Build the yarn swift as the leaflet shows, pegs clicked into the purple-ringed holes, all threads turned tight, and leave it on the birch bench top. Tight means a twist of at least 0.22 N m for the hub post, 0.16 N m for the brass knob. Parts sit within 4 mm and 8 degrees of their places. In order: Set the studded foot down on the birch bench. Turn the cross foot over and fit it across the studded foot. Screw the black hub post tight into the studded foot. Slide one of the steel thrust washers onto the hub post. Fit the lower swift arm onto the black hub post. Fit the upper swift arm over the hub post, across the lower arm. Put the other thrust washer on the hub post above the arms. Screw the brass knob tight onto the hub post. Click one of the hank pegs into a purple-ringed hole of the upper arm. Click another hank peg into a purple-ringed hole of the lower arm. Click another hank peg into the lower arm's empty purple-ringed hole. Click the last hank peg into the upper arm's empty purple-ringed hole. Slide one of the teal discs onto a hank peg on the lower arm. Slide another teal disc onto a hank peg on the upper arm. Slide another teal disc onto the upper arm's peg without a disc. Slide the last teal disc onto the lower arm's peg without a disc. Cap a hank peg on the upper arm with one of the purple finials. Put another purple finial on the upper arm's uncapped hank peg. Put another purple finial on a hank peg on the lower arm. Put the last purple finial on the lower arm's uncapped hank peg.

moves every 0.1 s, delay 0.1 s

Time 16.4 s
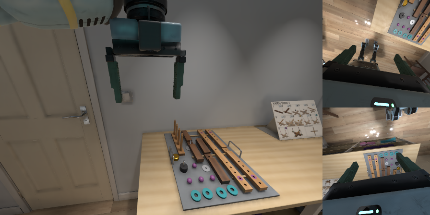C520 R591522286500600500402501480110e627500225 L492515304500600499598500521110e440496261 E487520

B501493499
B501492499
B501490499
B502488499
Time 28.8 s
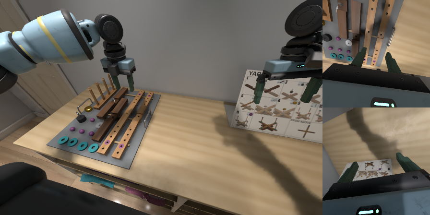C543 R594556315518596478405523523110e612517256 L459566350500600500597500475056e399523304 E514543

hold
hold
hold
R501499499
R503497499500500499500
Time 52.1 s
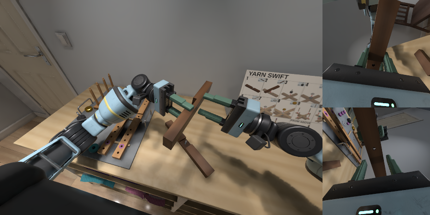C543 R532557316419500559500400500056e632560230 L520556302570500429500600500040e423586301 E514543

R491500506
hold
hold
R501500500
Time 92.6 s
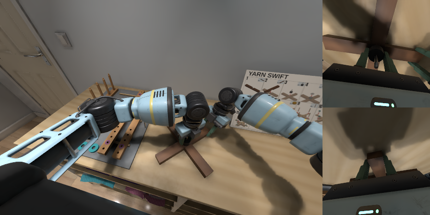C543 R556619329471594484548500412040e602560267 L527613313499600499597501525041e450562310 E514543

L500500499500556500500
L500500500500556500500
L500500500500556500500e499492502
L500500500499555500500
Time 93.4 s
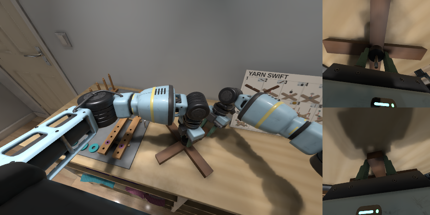C543 R556619329471594484548500412040e602560267 L527613313499600500516500401041e450557312 E514543

L499500500499556500500
L499500500499556500500
L500500500500556500500e500494501
L500500500500556500500
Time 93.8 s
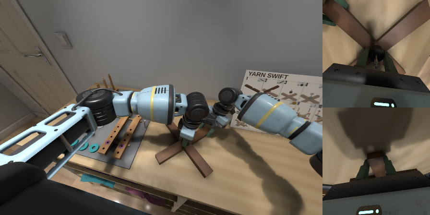C543 R556619329470594484548500412040e602560267 L527613313500600500446499416041e450556312 E514543

L500500500500556500500
L500500500500556500500
L500500500500556500500e501494501
L500500500500555500500
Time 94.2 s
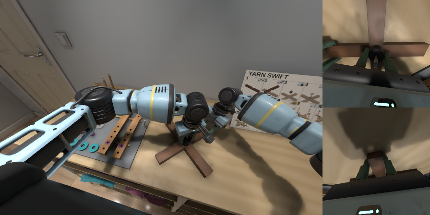C543 R556619329471594484548500412040e602560267 L527613313500600499401500483041e450554312 E514543

L500500500500556500500
L500500500500556500500
L500500500500556500500e501495500
L500500500500556500500
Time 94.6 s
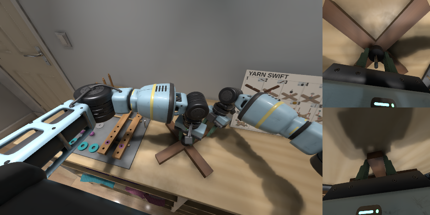C543 R556619329471594484548500412040e602560267 L527613313500600499421500561041e450552312 E514543

L500500500500556500500
L500500500500546500500
L500500500500529500500
L500500500500514500500
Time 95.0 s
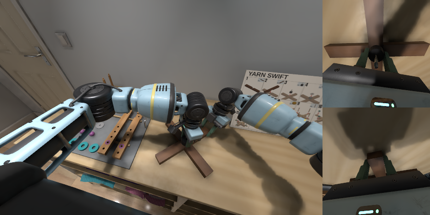C543 R556619329471594484548500412040e602560267 L527613313499600499481501598041e450551312 E514543

hold
L500500500500501500500
hold
hold
L500500500500500500510
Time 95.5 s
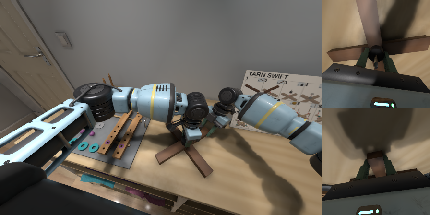C543 R556619329471594484548500412040e602560267 L527613313499600499489501599041e450551312 E514543

hold
hold
hold
L500500499500487500500e501498500
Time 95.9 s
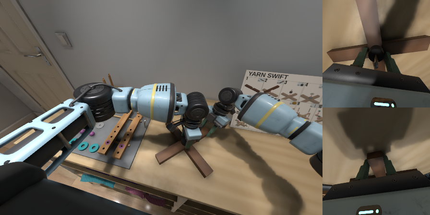C543 R556619329471594484548500412040e602560267 L527613313499600499489501599051e450551312 E514543

L500500499500465500500
L500500500500450500500
L500500500500446500500e500501500
L500500501500445500500
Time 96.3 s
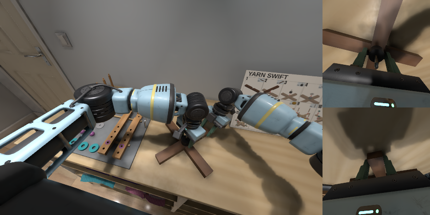C543 R556619329471594484548500412040e602560267 L527613313500600499432500573051e450552312 E514543

L500500500500444500500
L500500500500444501500e501502500
L500500500500444501500
L500500500500444500500
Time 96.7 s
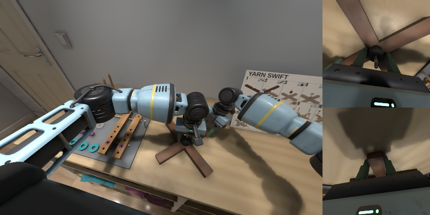C543 R556619329471594484548500412040e602560267 L527613313499600499400499509051e450552312 E514543

L500500500501444500500e499504499
L500500500500444500500
L500500500500444500500e500502500
L499501500500444500500
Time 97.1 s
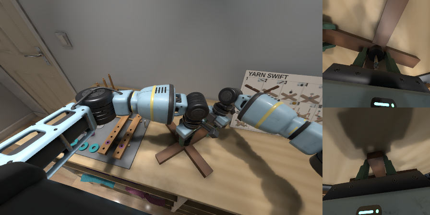C543 R556619329471594484548500412040e602560267 L527613313500600499426499433051e450555312 E514543

L500499500500444500500
L500499500500444500500e501503499
L500500500500444500500
L500501500500452500500
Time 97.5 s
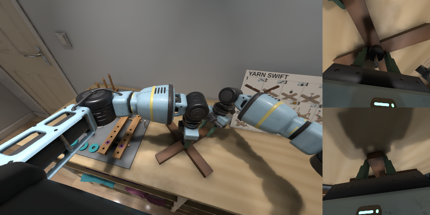C543 R556619329471594484548500412040e602560267 L527613313500600500510500401051e450556312 E514543

L500501500500466500500
L500500500500481500500
L500500499
hold
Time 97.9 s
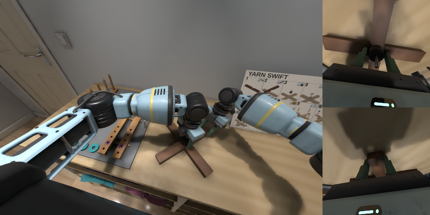C543 R556619329471594484548500412040e602560267 L527613313499600500543500410051e450558311 E514543

hold
L500500500500500500494
hold
L500500500500500500494
L500500500500500500494
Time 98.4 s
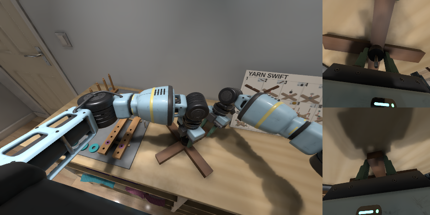C543 R556619329471594484548500412040e602560267 L527613313499600500543500410042e450558311 E514543

L500500500500500500494
hold
L500500500500513500494e500495501
L500500500500535500500
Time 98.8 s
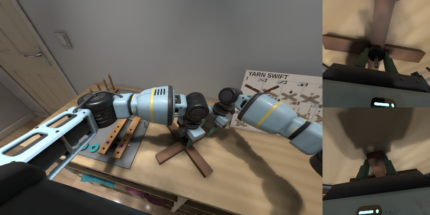C543 R556619329471594484548500412040e602560267 L527613313499600500536500407041e450557312 E514543

L500500500500550500500
L500500500500555500500
L500500500500555500500e501494501
L500500500500556500500
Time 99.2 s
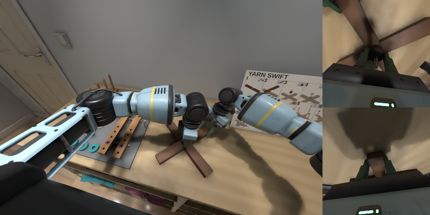C543 R556619329471594484548500412040e602560267 L527613313500600500470500405041e450556312 E514543

L500500499500556500500
L500500499500556500500
L500500499500550500500e501495501
L500500500500539501500
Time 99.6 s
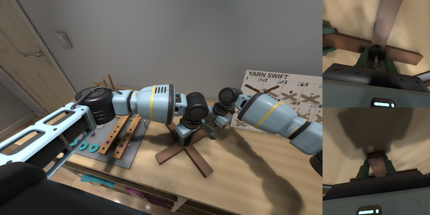C543 R556619329471594484548500412040e602560267 L527613313500600500410500456041e450554312 E514543

L500500500500530500500
L500500500500527500500
L500500500500528500500
L500500500500528500500
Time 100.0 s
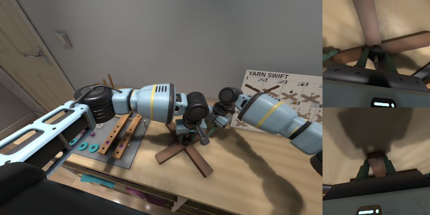C543 R556619329471594484548500412040e602560267 L527613313499600499400499505040e450553312 E514543

L500500499500522500504
L500500499500512500500
L500500500500505500500
hold
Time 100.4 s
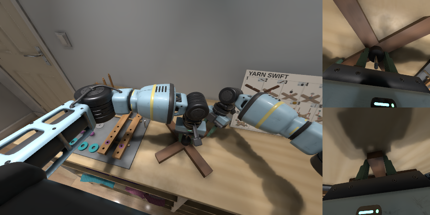C543 R557619329471594484548500412040e602560267 L527613313499600500403499524041e450553312 E514543

hold
hold
L501500500500513500500e501496500
L501500500500523500500
L501500500500525500500
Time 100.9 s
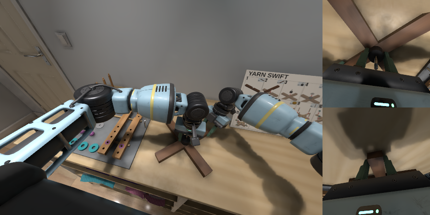C543 R557619329471594484548500412041e602560267 L526613313499600500408499538042e450552312 E514543

L501500499500522500500
L502500499500514500500
hold
L502500499500503499500
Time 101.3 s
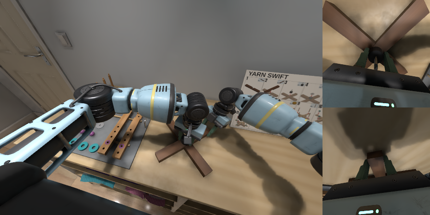C543 R557619329471594484548500412041e602560267 L526613313498600500417499555042e450552312 E514543

hold
hold
L502500500499512499500
L502500500499523499500
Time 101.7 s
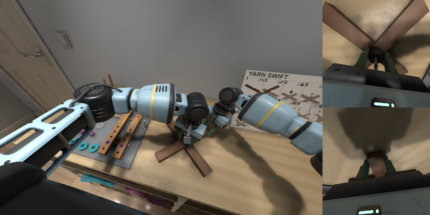C543 R557619329471594484548500412041e602560267 L526613313499600500418499557041e450552312 E514543

L502500499500525499500
L502500499500521500500
L502500499500514500500
hold
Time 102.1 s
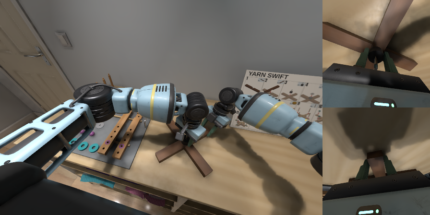C543 R557619329471594484548500412040e602560267 L526613314499600499439500579042e450552312 E514543

L502500499500503499500
hold
L502500499500502499492
hold
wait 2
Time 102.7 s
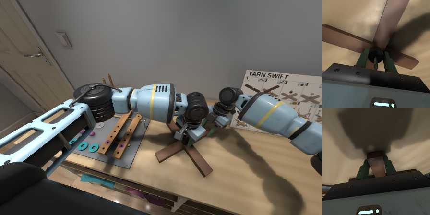C543 R557619329471594484548500412040e602560267 L526613314499600500441499581041e450552312 E514543

L502500499499513500500e501496500
L502500499499523500500
L502499498500525499500
L501499498500522499500
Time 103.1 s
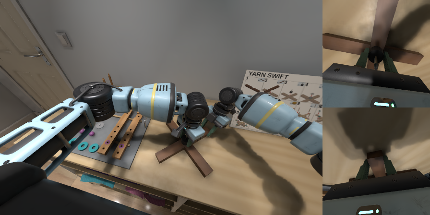C543 R557619329471594484548500412040e602560267 L526613314499600499458500591040e451551312 E514543

L501499498500514500500
L501500498500507500500
hold
hold
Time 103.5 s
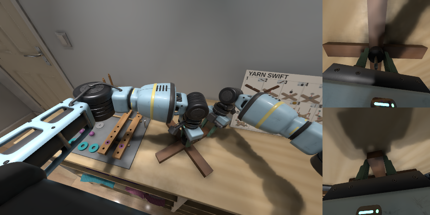C543 R557619329471594484548500412040e602560267 L526613314499600500471500596041e450551312 E514543

R498500500500500500516 L502500498499503500513
hold
hold
L501500498500502499500
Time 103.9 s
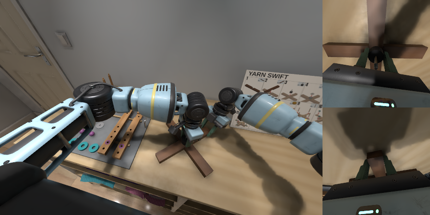C543 R557619329471594484548500412040e602560267 L526613314499600500472500596041e451551312 E514543

hold
R499500500
L500500500
hold
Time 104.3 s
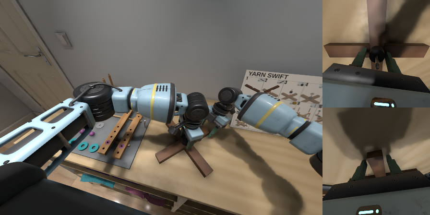C543 R556619329471594484548500412056e602560267 L527613313499600500473500596054e450551312 E514543

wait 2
R507487503 L499486500
R516473503 L494473501500499500500
R524466490 L476476502500494500500e475485504
R529468475 L456489503500489500500e457491505
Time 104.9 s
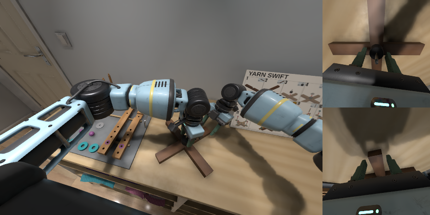C543 R561612329471594484548500412056e606555265 L525606313500600500472500596054e446547313 E514543

R532469466 L446496504500486500500e446496503
R533471460 L442500503500485500500e443500499
R534471459 L442500504500485500500e444500495
R534472458 L442501504499485500500e443500490
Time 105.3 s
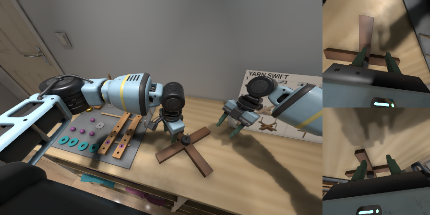C543 R574598314471594485548501412056e622550250 L501604315500600500453500588054e421546313 E514543

R533472458 L442501505499485501500e445499486
R533471460 L442500507500485501500e446498482
R533473459 L443502509500485501500e448500479
R533472459 L444500512500485500500e450500475
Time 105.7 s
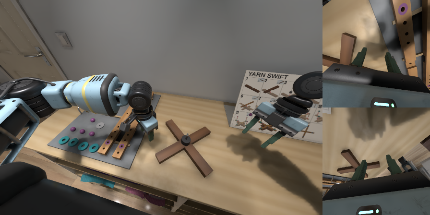C543 R589586296471594485548501412056e633545232 L476605318500600500434500575054e398546306 E514543

R533472459 L445500515500485500500e455498473
R533472460 L444500517500485501500
R532473462 L446501520500485501500
R529475465 L446501522500485500500
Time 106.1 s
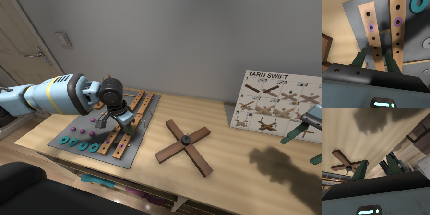C543 R602574279471594485548501412056e638542214 L453605325500600500419500559054e380546295 E514543

R521482474 L446500523500486500500
R513489484 L447500523500486500500
R507495493 L449501523500486501500
L452501521500487501500e488496486
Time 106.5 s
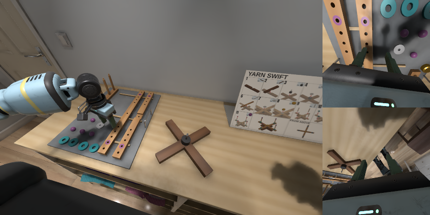C543 R610567269471594485548501412056e639541207 L432605333500600499409501542054e372546287 E514543

R500500500e500499501 L463500516500489500500
Re500497500 L476500510501493500500
L488499506501497500500
hold
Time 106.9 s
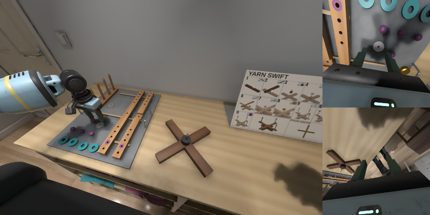C543 R610567269471594484548500412056e639540206 L415605341500600500404500527054e367544281 E514543

hold
hold
hold
L500511499
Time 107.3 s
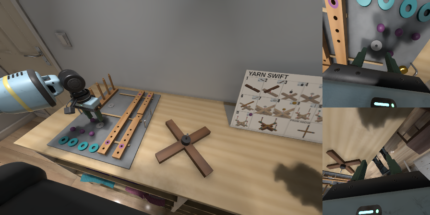C543 R610567269471594484548500412056e639540206 L415605341500600500404500527054e367544281 E514543

L500522499499499500500
L500525500
L500522501
L500520500
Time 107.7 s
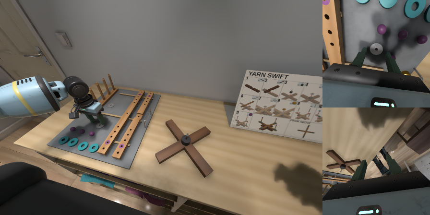C543 R610567269471594484548500412056e639540206 L415614341500600499403500526054e368547282 E514543

L500518499
L499511500
hold
hold
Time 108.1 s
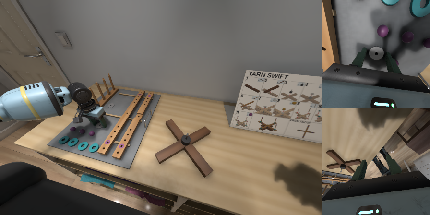C543 R610567269471594484548500412056e639540206 L415619341500600499403500526054e368548282 E514543

L499502500500500500460
L500502500500500500460
L499502500500500500460
L500502500500501500490
